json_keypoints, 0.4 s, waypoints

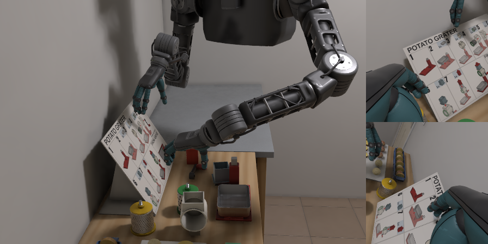R 400 -133 294, 0 0 -100, 100 0 0, 96, tips 15 -12 123, 21 106 124, 4 106 125, -13 107 122. L 546 127 218, -21 -27 -94, -36 92 -18, 84, tips 15 3 125, 21 -96 126, 4 -96 125, -12 -97 122. Base. Camera 1344 772 749, -72 -59 -37, -62 78 -5
{"right": {"points": [399.7, -132.6, 414.5, 341.9, -132.9, 294.4, 457.9, -133.2, 294.6], "thumb": [15.0, -12.0, 123.1], "index": [21.1, 105.6, 124.2], "middle": [4.0, 106.3, 125.3], "ring": [-12.5, 106.7, 121.6]}, "left": {"points": [571.6, 159.6, 330.5, 527.4, 174.9, 208.3, 564.8, 79.5, 227.2], "thumb": [14.9, 3.0, 124.7], "index": [21.1, -96.1, 125.6], "middle": [4.0, -96.4, 125.1], "ring": [-12.4, -97.0, 121.7]}, "base": [0.0, 0.0, 0.000]}

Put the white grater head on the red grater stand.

{"right": {"points": [399.9, -132.5, 414.7, 342.0, -132.8, 294.7, 458.0, -133.1, 294.8]}, "left": {"points": [617.9, 200.1, 285.4, 554.4, 218.9, 172.6, 614.8, 133.8, 172.6], "thumb": [15.0, 2.9, 124.8], "index": [21.0, -96.3, 125.6], "middle": [4.1, -96.6, 125.0], "ring": [-12.9, -96.8, 122.0]}}
